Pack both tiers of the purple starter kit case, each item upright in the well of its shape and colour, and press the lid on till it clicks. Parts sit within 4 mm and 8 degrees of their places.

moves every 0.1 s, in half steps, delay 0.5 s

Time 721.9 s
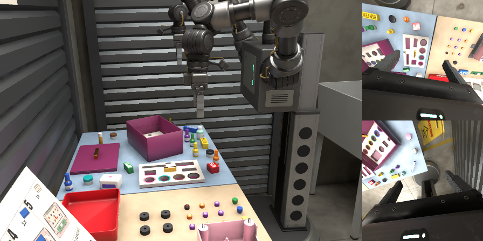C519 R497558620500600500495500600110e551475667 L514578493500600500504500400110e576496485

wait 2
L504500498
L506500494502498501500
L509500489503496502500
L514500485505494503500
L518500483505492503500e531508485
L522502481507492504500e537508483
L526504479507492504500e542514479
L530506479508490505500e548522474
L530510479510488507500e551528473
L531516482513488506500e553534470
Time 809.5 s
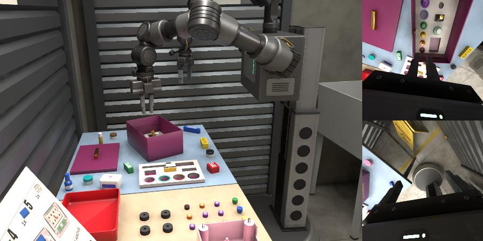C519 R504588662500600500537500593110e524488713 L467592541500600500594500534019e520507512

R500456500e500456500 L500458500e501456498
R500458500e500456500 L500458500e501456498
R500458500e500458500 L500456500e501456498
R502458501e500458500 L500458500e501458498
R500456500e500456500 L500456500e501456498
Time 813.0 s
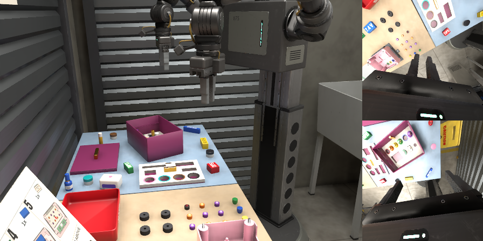C519 R482558588500600500478500598110e468456638 L519562467501600501559499581019e582476472

B500500501
R499500502 B500500503
B501500505
B502500507
B502500508
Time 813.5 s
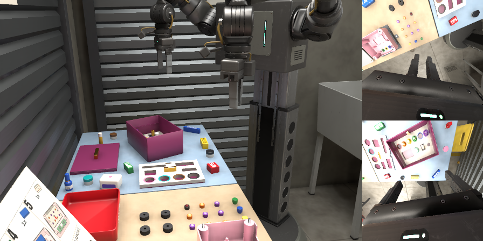C519 R483558570500600500465500594110e463456621 L537562455500600501547499588019e595476469

B502500510
B502500511
B502500512
B502500513
B503500514
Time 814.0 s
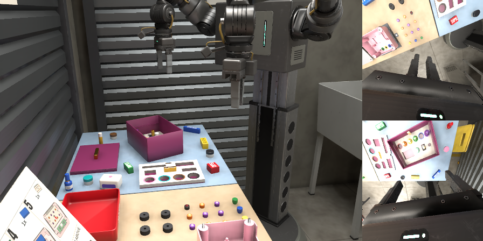C519 R483558569500600500464500593110e463456619 L538562454501600500546499589019e596476469

B503500515
B503500516
B503500517
B503500517
B503500517
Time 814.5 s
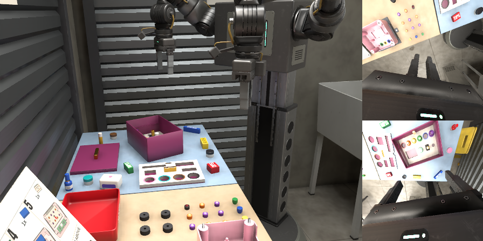C519 R484558564500600500460500592110e462456613 L543562452501600500543499590019e601476469

B504501518
B504501518
B504500518
B503500518
B503501518
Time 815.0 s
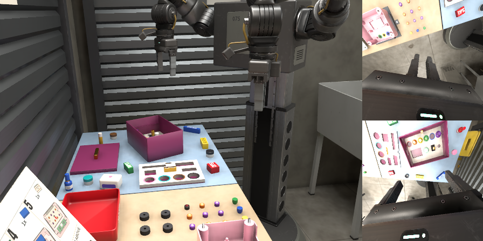C519 R486558556500600500455500589110e461456604 L552562448500600500537499593019e608476468

L500498502 B503501517
B504500516
B504500516
B503500516
B502500515
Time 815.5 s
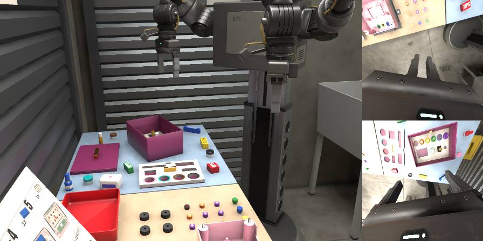C519 R488558548500600500449500586110e460456594 L562562444500600501531499595019e616476468

B502500513
B503500512
B503500511
B502500510
B501500508
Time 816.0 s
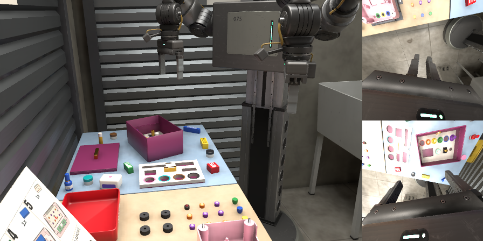C519 R491558540500600500443500582110e460456584 L571562441500600501525499597019e624476469

B501500507
B501500506
B501500504
B501500502
hold
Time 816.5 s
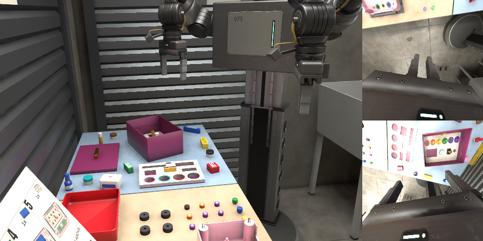C519 R493558535500600500440500580110e460456577 L577562439500600501521499598019e629476469

hold
hold
hold
hold
hold
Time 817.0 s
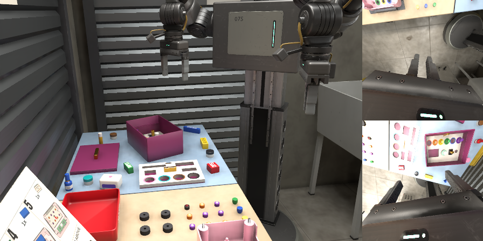C519 R494558533500600500438500579110e460456575 L580562439500600501519499598019e631476470

hold
hold
hold
hold
hold
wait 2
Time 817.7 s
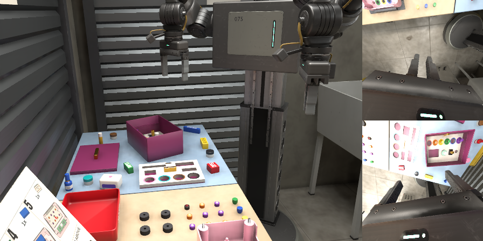C519 R494558532500600500438500579110e460456575 L580562439500600501519499598019e631476470

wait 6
E496500
E476502
E446506
E417509
E405510
E416508
E446505
hold
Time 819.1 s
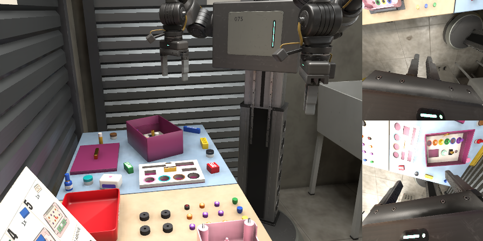C519 R494558533500600500438500579110e460456575 L580562439500600501519499598019e631476470

hold
hold
hold
hold
hold
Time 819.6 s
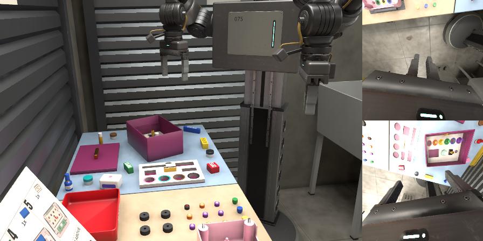C519 R494558533500600500438500579110e460456575 L580562439500600501519499598019e631476470

R489508505500506500460e482516504
R473518513500514500460e463534510
R448536522500526500460e446550521
R426550532500536500460e430568534
R414560537500542500460e420586546
R410562539500544500460e424588555
R407564538500546500469e437576560
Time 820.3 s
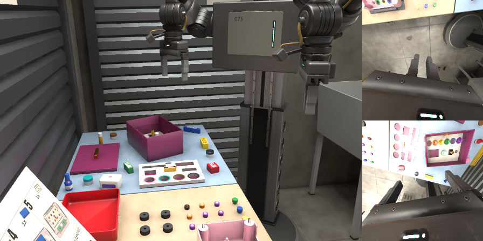C519 R494559533500600500439500580110e459457575 L580562439500600501519499598019e631476470

R408564540500546500500e453562561
R408564540501546502500e455568565
R408562540501546502500e458574568
R407562538498546501500
R407564538498546501500
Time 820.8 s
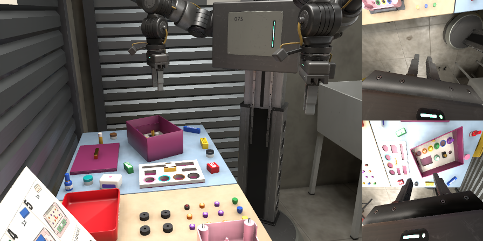C519 R476571540500600500467500594046e442475584 L580562439500600501519499598019e631476470

R410564539501546502500
R410562539501546502500e485558553
R411560536499546503500
R409562537498546501500
R409564537500546500500e494546531
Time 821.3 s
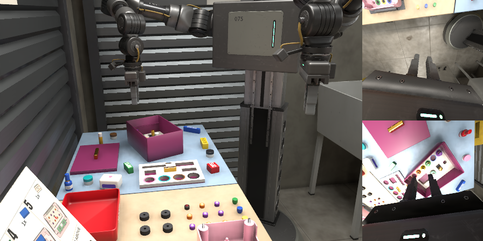C519 R452587550501600500507500600029e431493601 L580562439500600501519499598019e631476469

R411564536500544500500e497546521
R420560532501538502500
R437554525499532503500
R458540515499522503500
R477528508498512501500
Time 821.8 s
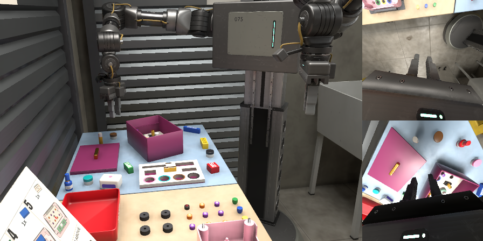C519 R431602559500600500543500590029e427506614 L580562439500600501519499598019e631476470

R492514502
hold
hold
hold
hold
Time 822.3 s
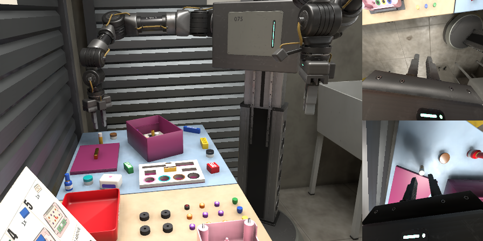C519 R411618568500600500572499570029e427515617 L580562439500600501519499598019e631476470

R503510501
R506522499
R506532499
R504536498
R503530501
R502520499500500500492
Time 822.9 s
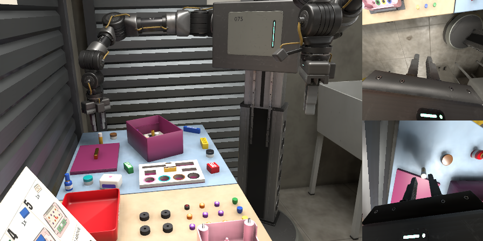C519 R410620568500600500573500569029e427516616 L580562439500600501519499598019e631476470

R500508500
R500504500
R500502500500500500492
hold
R502500499500500500493
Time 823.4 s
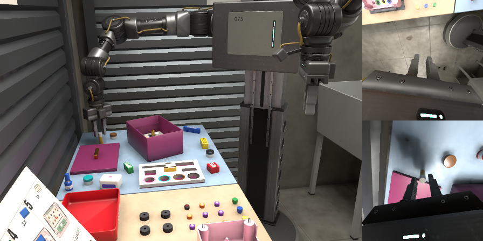C519 R411627568500600500573500569029e427520614 L580562439500600501519499598019e631476470

hold
hold
hold
R501484502
R503466501
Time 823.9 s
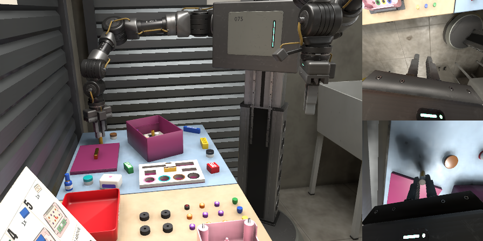C519 R411629568500600500573500568016e427521613 L580562439500600501519499598019e631476470

R510434502
R524410504
R545402508500502500500
R567410511e503464545
R586428515502504499500e503468536
R601444518502504499500
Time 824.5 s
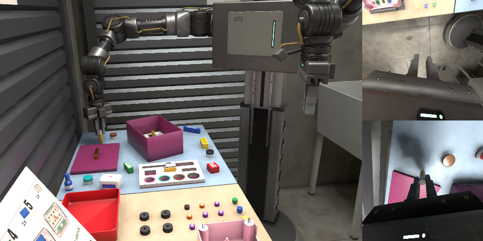C519 R411624568500600500573500568015e427519615 L580562439500600501519499598019e631476470

R610462520502504499500
R616474522502504499500
R617488521501504497500
R615508520501504497500
R598544517499504498500
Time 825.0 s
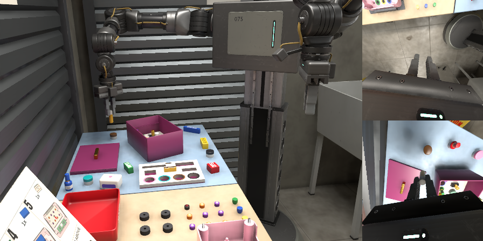C519 R426603571500600500574501567015e428510626 L580562439500600501519499598019e631476470

R577574513499504498500
R546588510e496536453
R522584505e499538465 Le500502500
R505564502500500500500
R501540502
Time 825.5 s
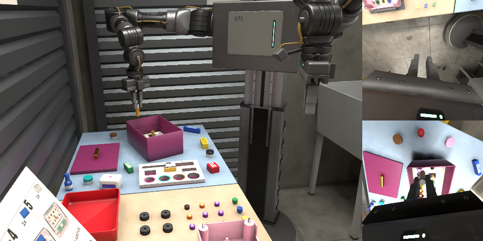C519 R455600576499600500576500565015e428509626 L580562439500600501519499598019e631476469

R501518502
hold
R500500500
hold
hold
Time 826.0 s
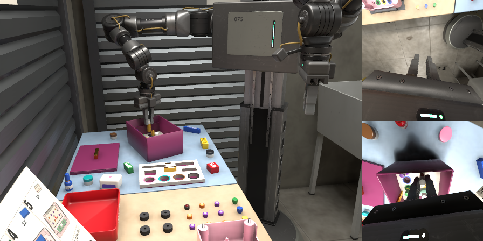C519 R463619577500600500577500563015e427518615 L580562439500600501519499598019e631476470

hold
R501502497
R503504497e501510497
R503510497e499516503
R499514498e502520504
R499522498e501516497
R500528500
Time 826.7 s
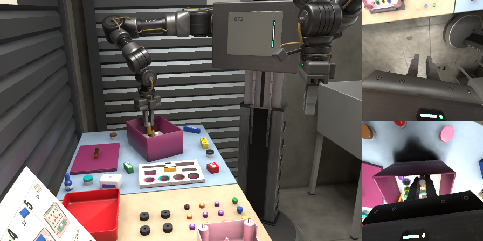C519 R463620577500600500577500563015e427519615 L580562439500600501519499598019e631476470

R500526500
R500520500
R500510500
hold
hold
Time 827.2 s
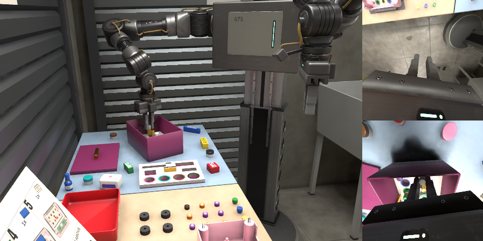C519 R463624577500600500577500563015e427523615 L580562439500600501519499598019e631476469

R500500500500500500510
R500500500500500500505
hold
hold
hold
hold
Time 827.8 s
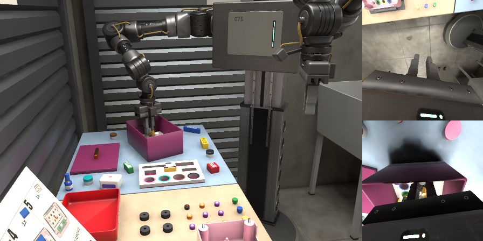C519 R463628577500600500577500563015e428525614 L580562439500600501519499598019e631476469

hold
hold
R500484500
R500466500
R500436500
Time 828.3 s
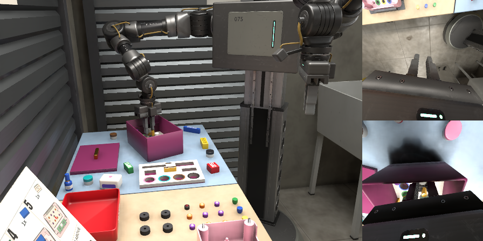C519 R463628577500600500577500563020e428525614 L580562439500600501519499598019e631476469

R501414502
R493412508
R482432517500502500507
R458472537502506499500
R435508556502508499500
R420532570500510500500
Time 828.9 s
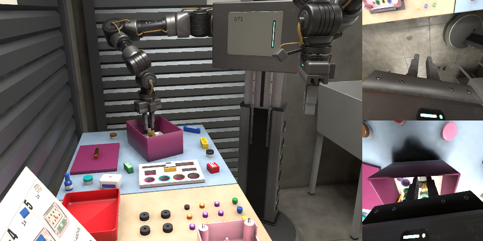C519 R463621577500600500577500564020e427522616 L580562439500600501519499598019e631476469

R419538572500510500500
R427540566501510502500
R438536553501508502500
R459530534
R476524520
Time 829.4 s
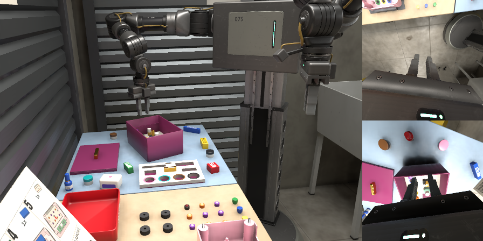C519 R455609583500600500579500561027e428516632 L580562438500600501519499598019e631476469

hold
R496504502
hold
R503500501500502500500
hold
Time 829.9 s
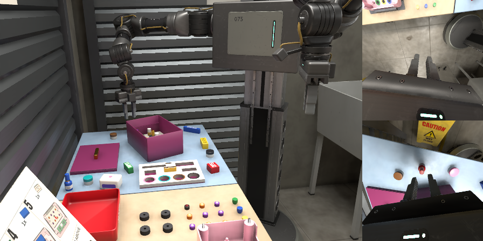C519 R439618598500600500583500555027e433519650 L580562439500600501519499598019e631476469

R500500500
hold
hold
hold
R502508499
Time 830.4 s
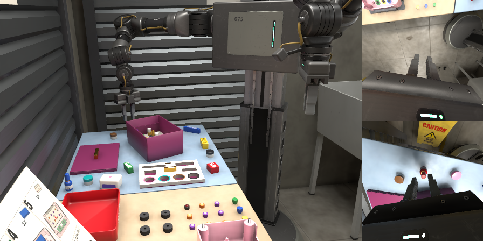C519 R438620599500600500584500555027e433519651 L580562439500600501519499598019e631476469

R504520498
R504530500
R503534501
R501528502
R500518500498500501492
R499508498
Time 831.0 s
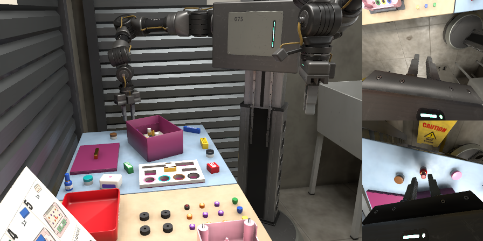C519 R438621599500600500584500554027e433519650 L580562439500600501519499598019e631476469

R502504499
R502502499500500500492
hold
R500500500500500500495
hold
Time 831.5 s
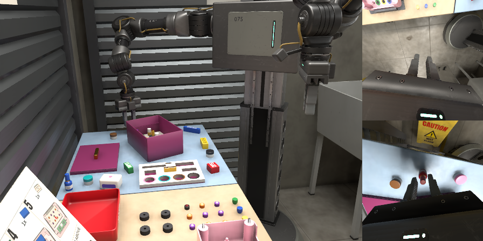C519 R438628599500600500584500554021e432521647 L580562439500600501519499598019e631476469

R500500500500500500495
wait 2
R500484500
R500466500
R501436497
R504412494
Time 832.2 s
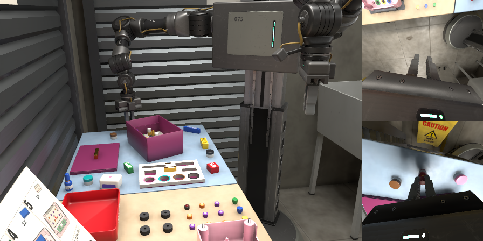C519 R438628599500600500584500554013e432521647 L580562439500600501519499598019e631476469

R512400477
R521402460
R534422434502502499500
R544442414e470478406
R550470402502502499500e470470377 Le500498500
